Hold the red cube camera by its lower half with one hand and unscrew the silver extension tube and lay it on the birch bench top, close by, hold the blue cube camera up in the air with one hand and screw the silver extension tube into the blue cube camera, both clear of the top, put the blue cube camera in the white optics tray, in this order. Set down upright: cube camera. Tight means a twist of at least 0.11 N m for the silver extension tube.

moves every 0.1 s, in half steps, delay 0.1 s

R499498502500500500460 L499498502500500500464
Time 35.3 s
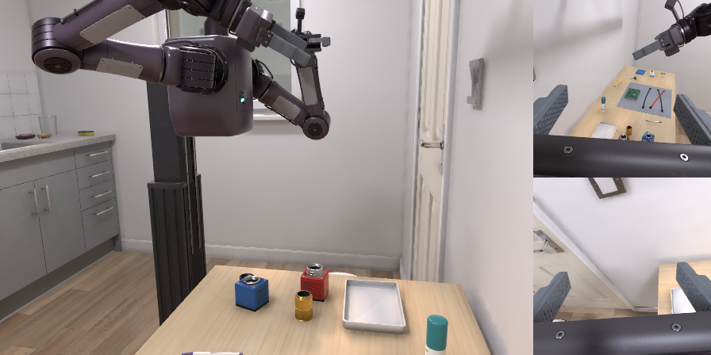C512 R517483452586550511496528404110e390474477 L523469533504507400400503497110e540529628

R498506501507506502460e506508492 L499508498
R499518498519518509460e511520480 L500524492e479528508
R500536494534532518500e515512477 L501544481498500501500e462542527
R501554489550548524464 L502564470e439562527
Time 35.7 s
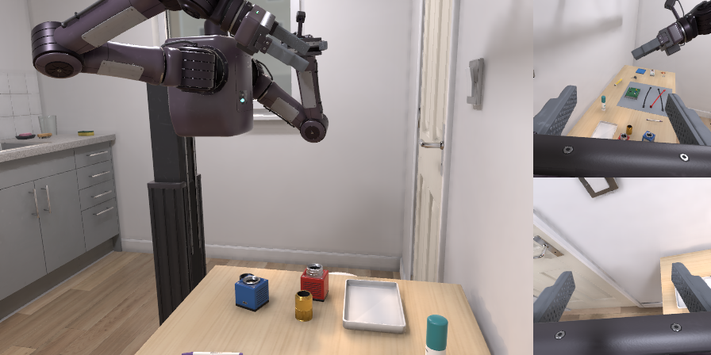C512 R517486451585553508485537408093e391476475 L523473531504507400400503497084e538532629

R501568489560558529500 L504578464498500501500
R501574489564564530500 L505586459
R501576487566570530500 L505592457498500501500
R501574487566572530500 L505592457
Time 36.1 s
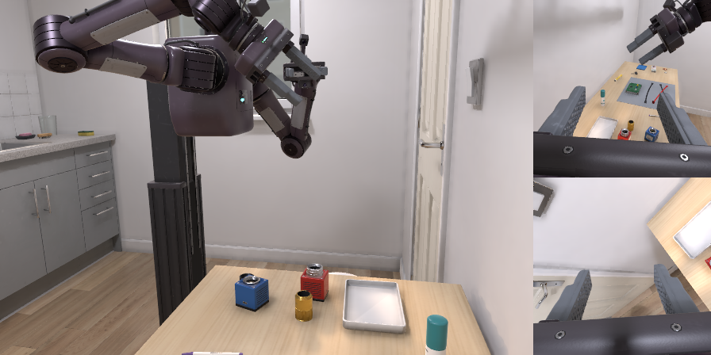C512 R518501448574568501441564450064e395474470 L524491522503506400400502497074e522546633

R499574488564574530500 L503590458496500499500e411542508
R499574488560576529500e550486457 L505590457e422532503
R499574490555580528500e555492458 L505590457498500501500e438520500
R499572490550584530500 L505590457498500501500e452512499
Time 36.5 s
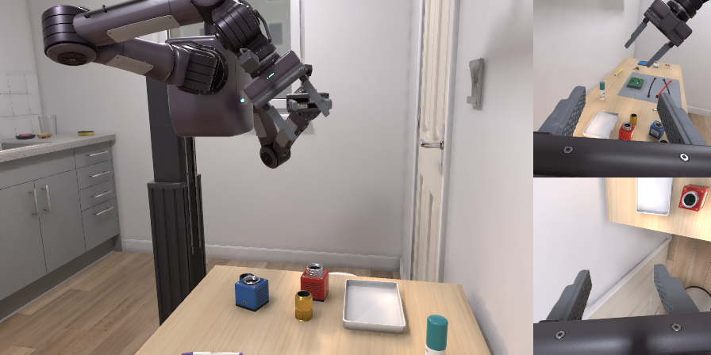C512 R518518445556583500420555522064e404471461 L526511512503504400400502497074e503556635

R499574490545586529500 L505590457e463510494
R499580490538588527500 L505590457498500501500e472508487
R499586488532592526500 L505590457498500501500e479506483
R499590488528594526500 L505588457498500501500e486506479
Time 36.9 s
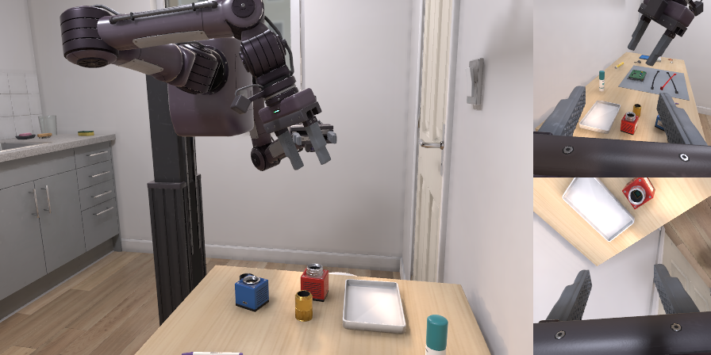C512 R518536442537593498447522582064e417473451 L527532501503503400400501497074e494558634

R499594488526596526500 L505588457498500501500e508500483
R497598488521596525500 L503590458498500501500e537494490
R497600490517594524500 L505590457498500501500e553488490
R498598492513590525500 L505590459e556486478
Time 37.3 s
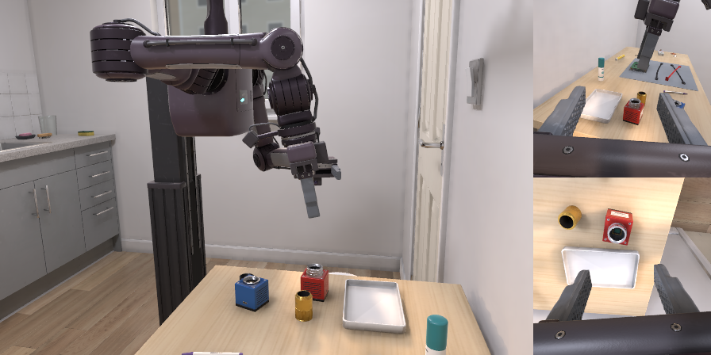C512 R518558439515599497514501599064e433481444 L528552491503502400400501497074e496558631

R498580494510574520500 L506586461498500501500e552484471
R497554497506552513500 L506580461e550484462
R496528499502528508500 L502564468e539484460
R497508503499510504500 L500546479e526486468
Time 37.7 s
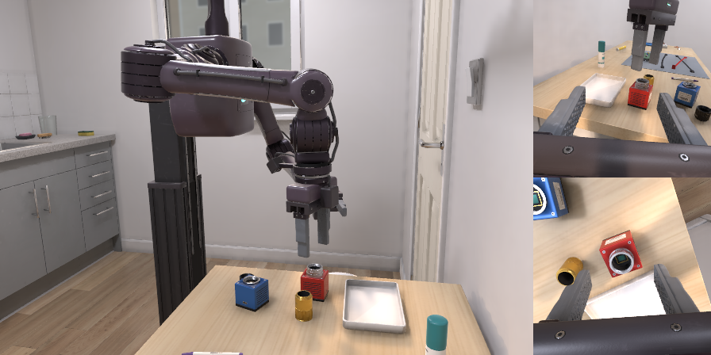C512 R518574437501600500560499580064e445490442 L530571482503500400400500497074e507555625

L499526490498498501500e515492477
R501496504499500498500 Le505496488
L499500502500500500500
hold
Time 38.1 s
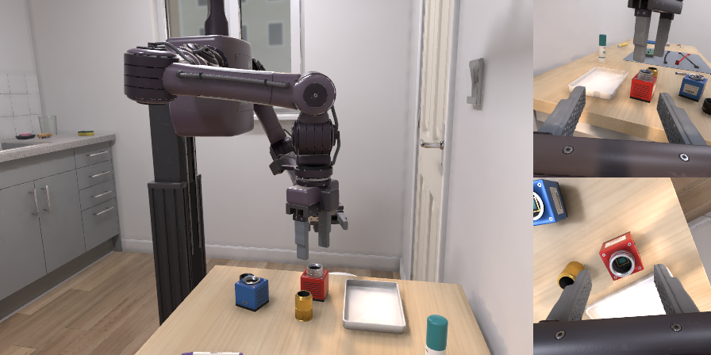C512 R518574437500600500562500579064e447491442 L530576479504499400400500496074e511553621

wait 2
L499496502
R497496503
L499496504
hold
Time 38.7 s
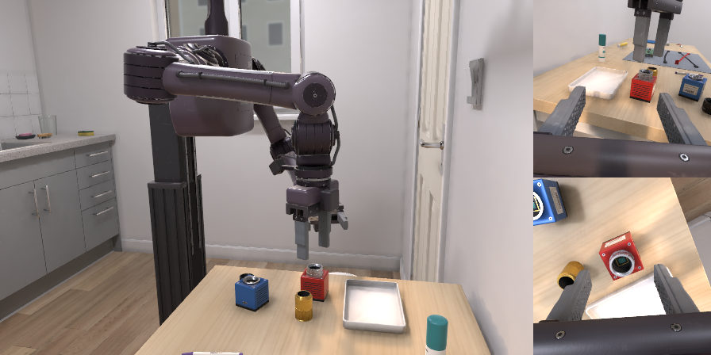C512 R518574437500600500561500579064e446491442 L530576479503500400400500497074e511553621

L499498502
hold
R499500502500500500482
R499508502
R501518502
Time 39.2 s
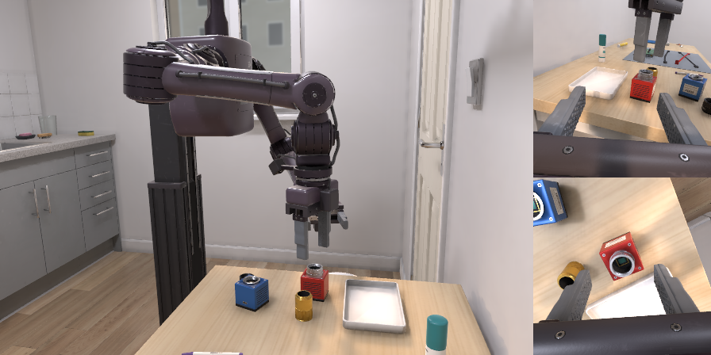C512 R518575437500600500561500579064e446491442 L530576479503500400400500497074e511553621

R500530500
R500536500
R500528500
R499516502
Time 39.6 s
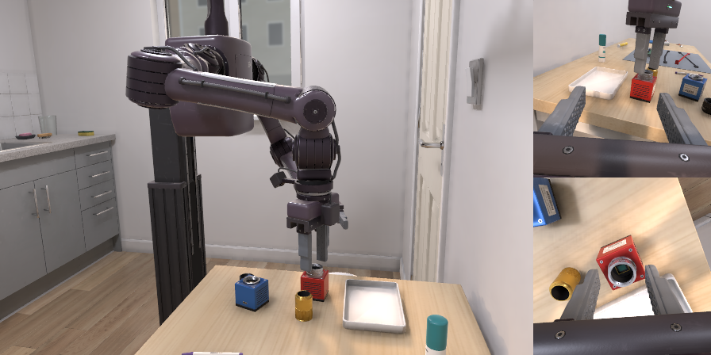C512 R518582437500600500561500579046e448492442 L530576479503500400400500497074e511553621

R499506502
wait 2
R499498502500500500460
R499498502500500500460
R499498502500500500460
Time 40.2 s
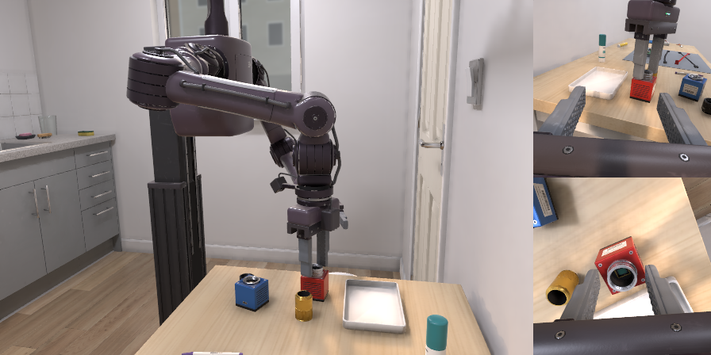C512 R518583437500600500561500579046e448493442 L530575480503500400400500497074e511553621

R499498502500500500460
R499498502500500500470
hold
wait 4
R499484502
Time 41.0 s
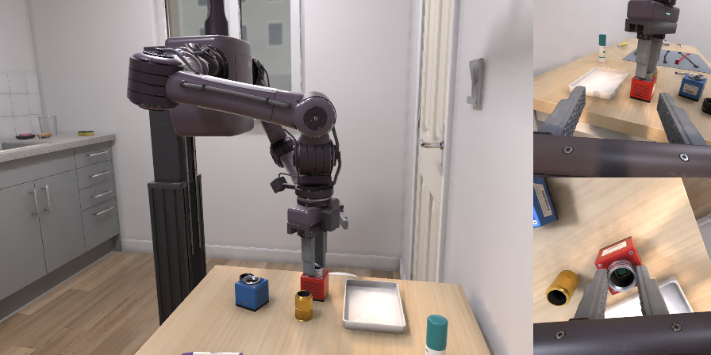C512 R518583437500600500561500579029e448493442 L530575479503500400400500497074e511553621

R499470502
R499466502498498501500
R499468504498496501500
R499468504500496500500
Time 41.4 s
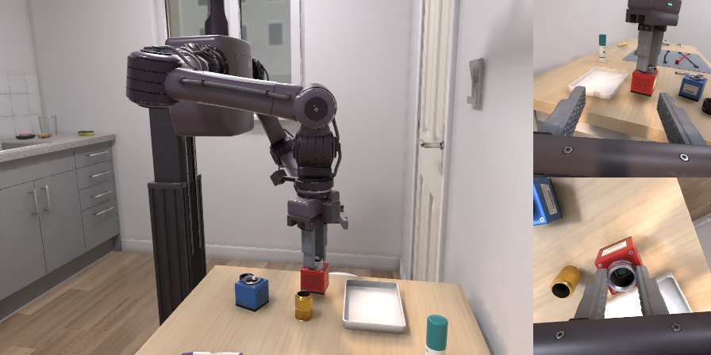C512 R518579437500600500561500579029e448492442 L530575479503500400400500497074e511553621

R499470504500496500500
R497470505500496500500e503488497
R500470506500496500500e503480497
R503470512500494500500e506478498 Le501498496
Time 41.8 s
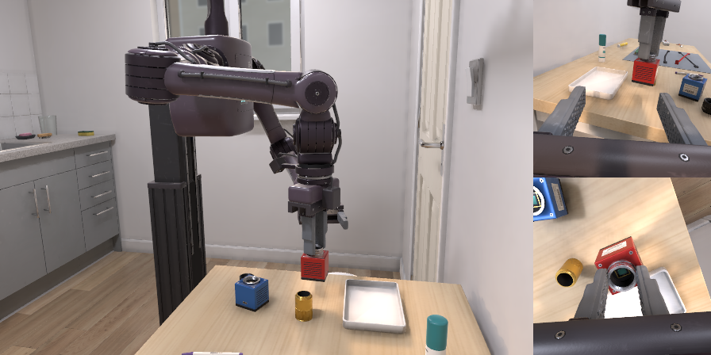C512 R518573437500600500558500581029e447490442 L530576479503500400400500497074e511553621

R504474524500492500500e510478499 Le501502496
R509474533500492500500e510480499
R510472537500490500500e516478500 Le500496494
R512476544500488500500e518478499 Le501500496
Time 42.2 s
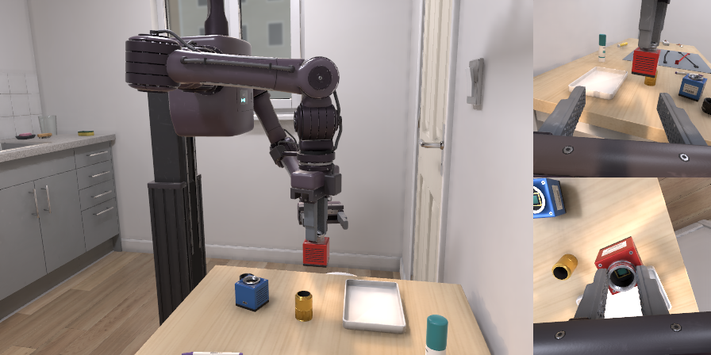C512 R520567442500600500554500584029e448485442 L530576479503500400400500497074e511553621

R519484563499486498500e530486502
R526496586500482500500e544490500
R528500596500480500500e555484504
R526500595500482500500e562478508
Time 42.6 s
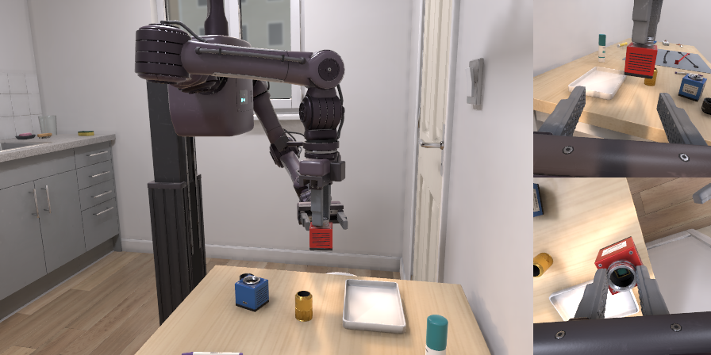C512 R524565455500600500544500590029e454482442 L530576479503500400400500497074e511553621

R521498590500484500500e556482507
R513500584502488499500e553478512
R505500578502490499500e544480511
R502498568500492500500e542486511
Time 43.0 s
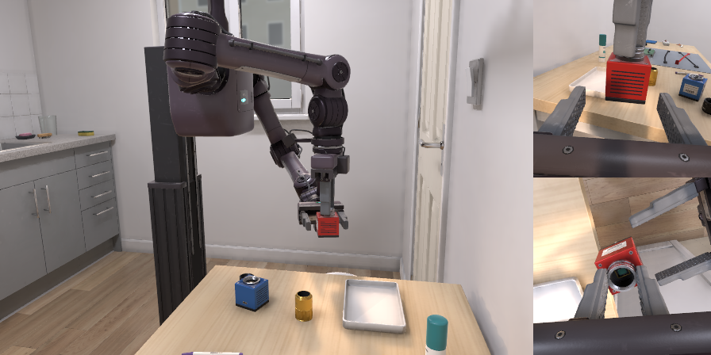C512 R529565474499600500533501594029e466477443 L530576480503500400400500497074e511553621

R500500552500496500500e534492509
R497500536502498499500
R497498519
hold
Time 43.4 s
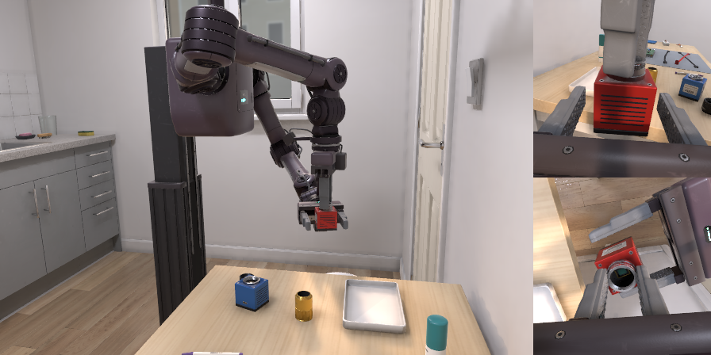C512 R530566486500600500529500596029e473475445 L530575480503500400400500497074e511553621

hold
hold
L497498503500500500460
L497498503500500500460
L497498503500500500460
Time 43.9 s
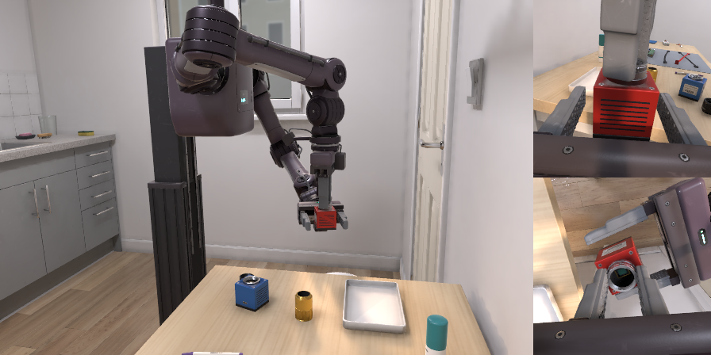C512 R530566486500600501529500596029e473475445 L530575479503500400400500497074e511553621

L499498502
L499498502500500500460
L499498502500500500460
L499498502500500500490
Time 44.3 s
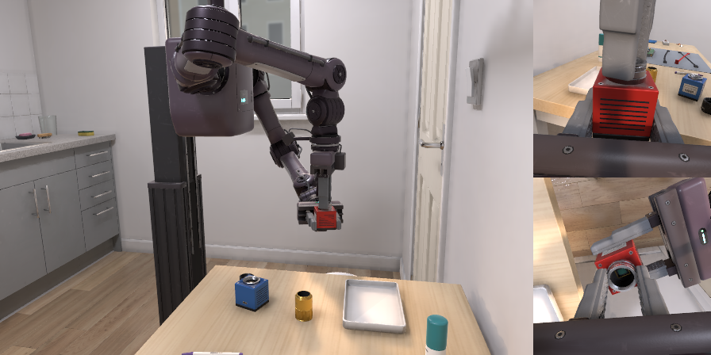C512 R530566486500600501529500596029e473475445 L530576480503500400400500497045e511553621

L499498502500500500490
L499498502500500500490
R499498504498500499500
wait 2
R499496502
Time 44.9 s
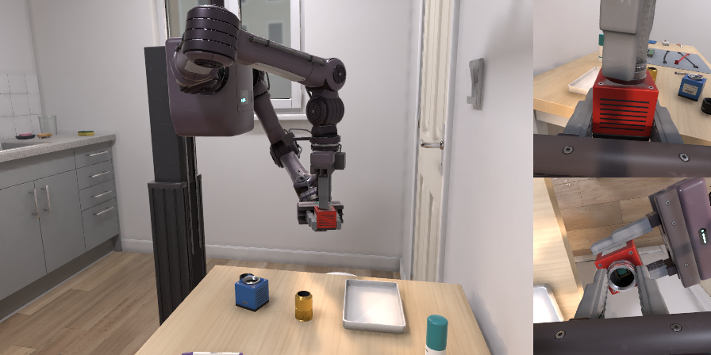C512 R530566486500600500529500596029e473475445 L530575480503500400400500497045e511553621

R499496502500500500500
L498498501
R499498502
R499498502500492500500
R499498502500456500500
R499498502500418500500
R499496502500400500500e505490503
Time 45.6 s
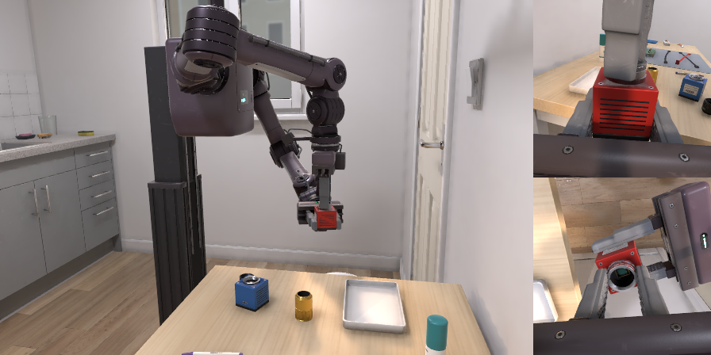C512 R530566486500600500516500599029e473475445 L530576480504500400400500496045e510553621

R499496502498396501500
R499498504498396499500
R499498502499396498500
R499498502500398500500e502492501
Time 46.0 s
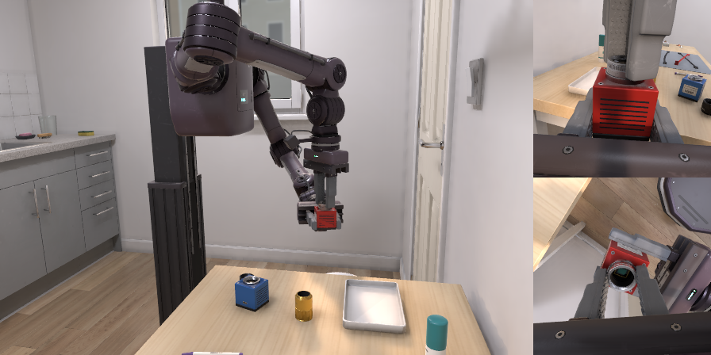C512 R530566486500600500442500582029e474474445 L530575480503499400400500497045e511553621

R499498502500398500500
R499498504499396498500e505488505
R499498504499396498500
R499496502499398498500
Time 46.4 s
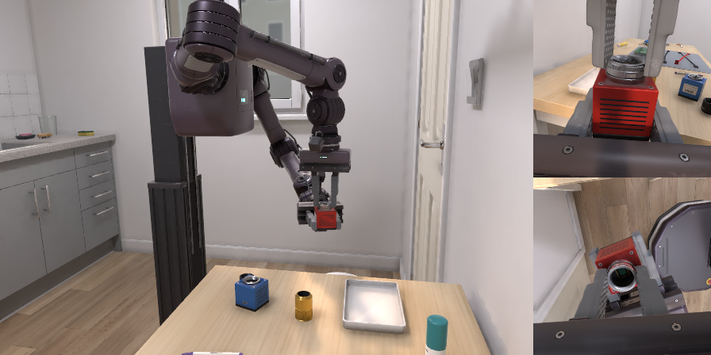C512 R530566486500600500402500517029e474472446 L530576480503500400400500497045e511553621

R499498502500398500500
R499498502500396500500e505488505
R499498504499396498500
R499496504499398498500
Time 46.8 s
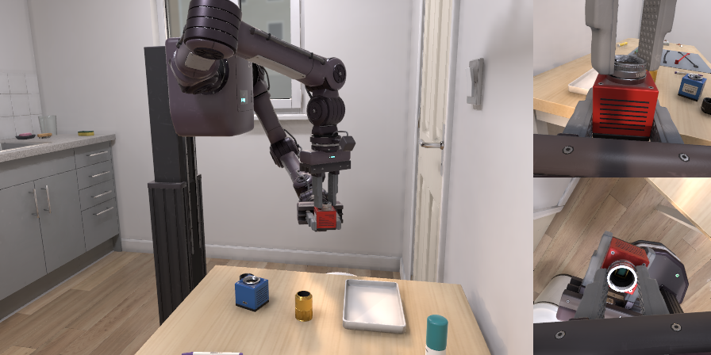C512 R530566486499600500418500443029e474470446 L530576480503500400400500497045e511553621

R499498502500398500500
R499498502500396500500e502490501
R499498502500396500500
R499498502500398500500
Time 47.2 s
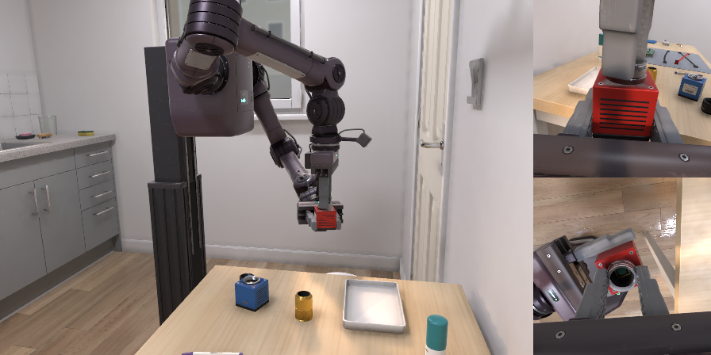C512 R530566486500600500482500402029e474469447 L530576480503500400400500497045e511553621

R497498503500398500500e503490503
R499498502499396498500
R499498502499396498500
R499498502500398500500e504506501
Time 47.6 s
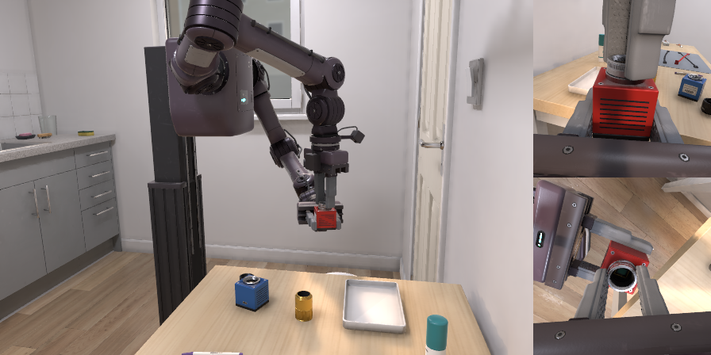C512 R530566486500600500557500418029e475467447 L530576480503500400400500497045e511553621

R499498502498398501500
R499498502499396498500
R499498502499396498500
R499498502500398500500e508488506
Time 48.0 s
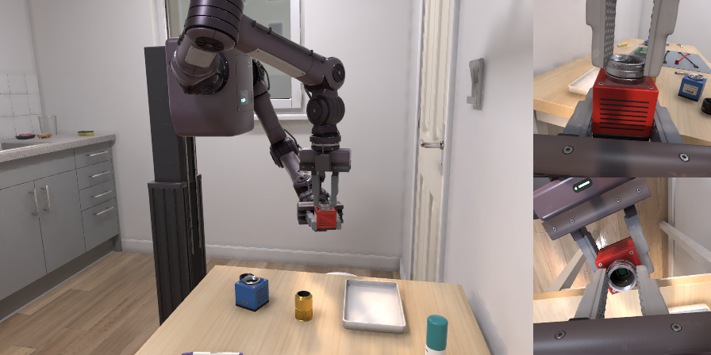C512 R530566486500600500598500482029e474467447 L530576480503500400400500497045e511553621

R499498502500404500510
R499500502500440500509
R499500502
hold
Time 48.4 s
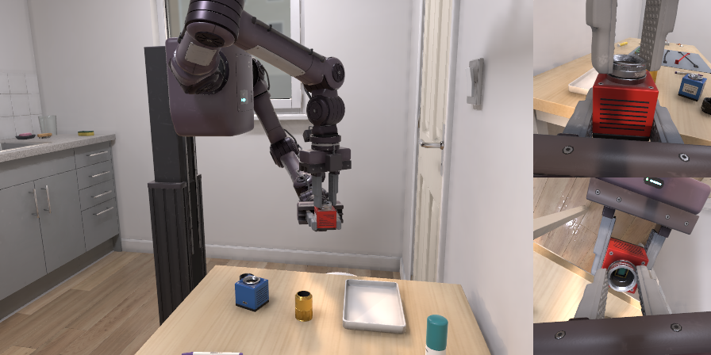C512 R530566486500600500590500545034e475465448 L530576480503500400400500497045e511553621

R499498502499508498500
R499498502499546498500
R497498503500586500500e502502501
R499498502500604500500
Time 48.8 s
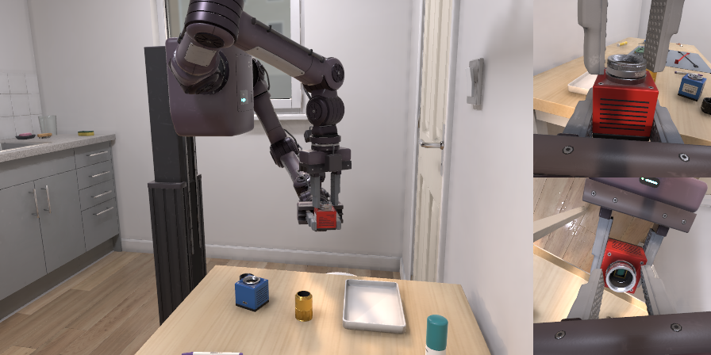C512 R530566486500600500595500532038e475466447 L530576479503500400400500497045e511553621

R499498502500606500500
R499498502500608500500
R499498502498608501500
R499498502498606501500e504506499
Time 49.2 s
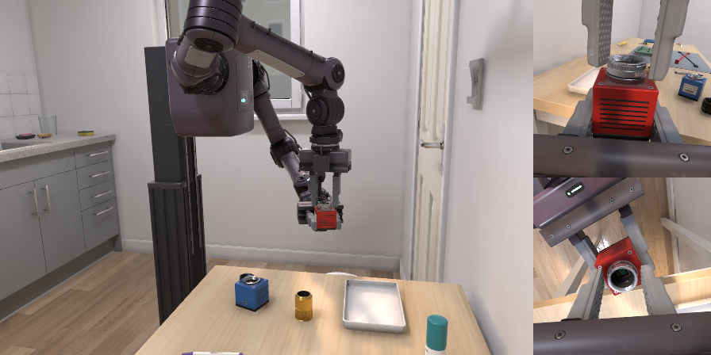C512 R530566486500600500584500445038e475469447 L530576479503500400400500497045e511553621

R499498502500606500500
R499498502500608500500
R499498502499608498500e499506498
R498498501499606498500
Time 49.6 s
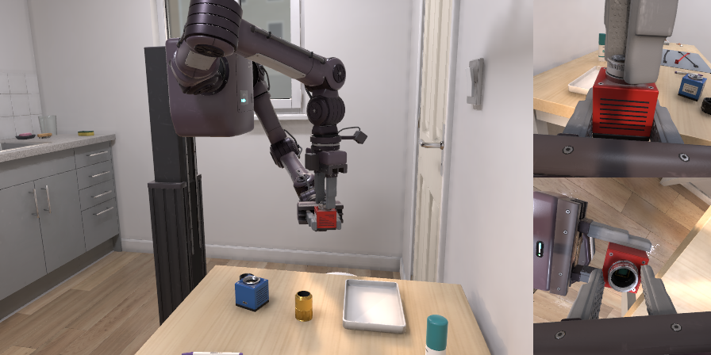C512 R530566486500600500528500404038e474470446 L530576480503500400400500497045e511553621

R499498502500606500500
R497500503500608500500
R499498502500608500500e505502503
R499498502500608500500
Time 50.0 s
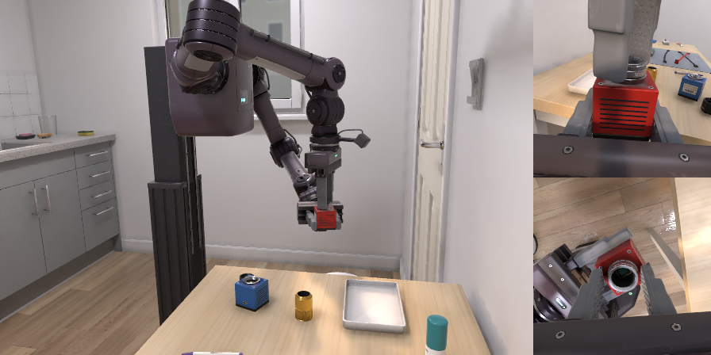C512 R530566486500600500449500414038e474472446 L530576479503500400400500497045e511553621

R499498502500606500500
R497498503500606500500
R499498502498608501500e504506499
R499498502498608501500
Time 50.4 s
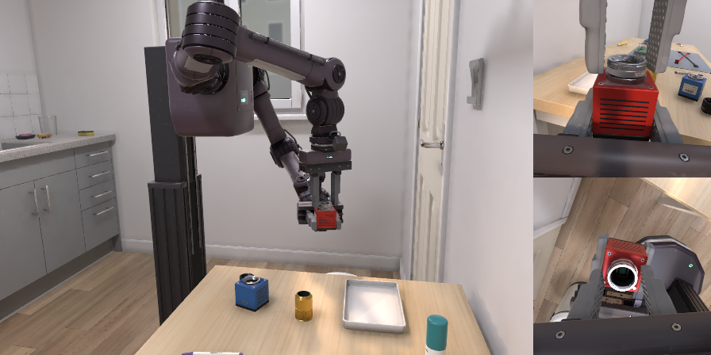C512 R530566486500600500403500478038e473474445 L530576479503500400400500497045e511553621

R499498502500606500500e505500503
R499498502500608500500
R499498502500608500500
R499500502500606500500
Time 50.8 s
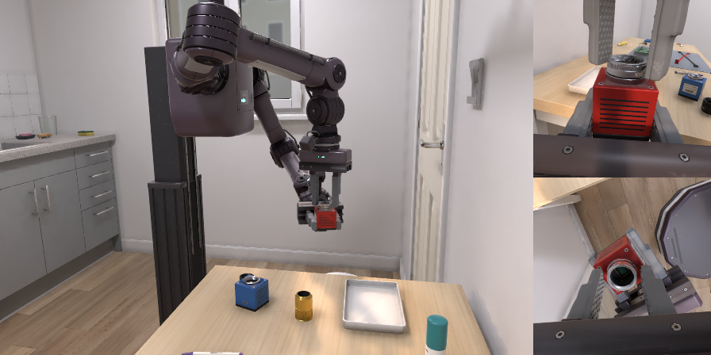C512 R530566486500600500417500556038e474474445 L530576479503500400400500497045e511553621

R499498502500606500500e505496503
R499498502500608500500e502488501
R499498502500608500462
R499498502500606500500e499502498
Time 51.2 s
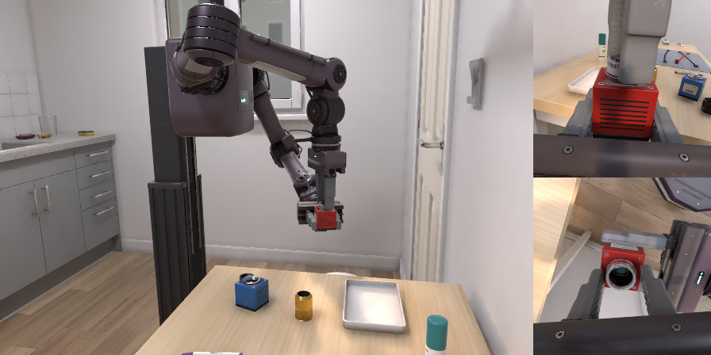C512 R530566486500600500484500599038e474474445 L530576479503500400400500497045e511553621

R498498501500600500500
R497498503500562500500
R497498503500522500500
hold
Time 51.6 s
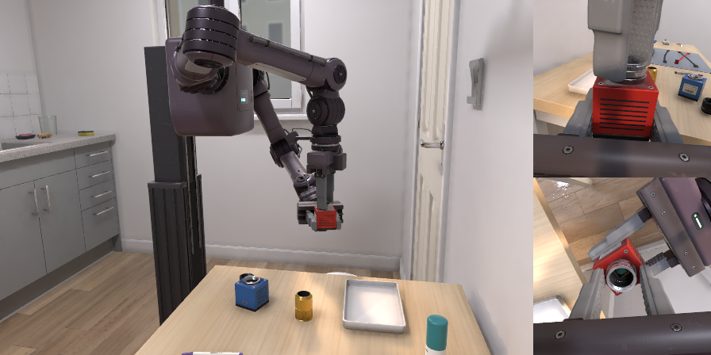C512 R530566486500600500549500587029e473475445 L530576479503500400400500497045e511553621

hold
hold
hold
R499498502500454500500
R499498502500408500500e505492503
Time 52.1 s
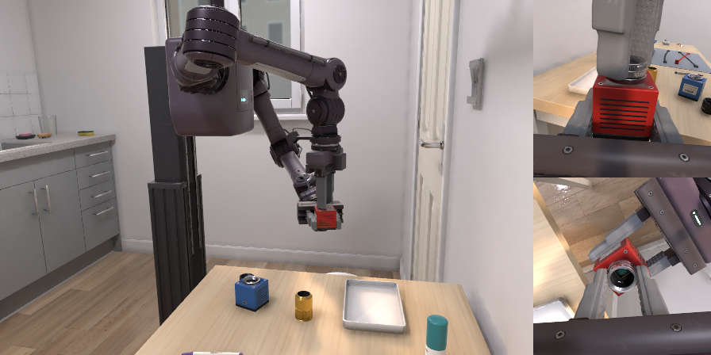C512 R530566486500600500546500589029e473475445 L530575480503500400400500497045e511553621

R499498502500394500500
R499496504499394498500
R499496504499392498500e505490505
R499498502500392500500
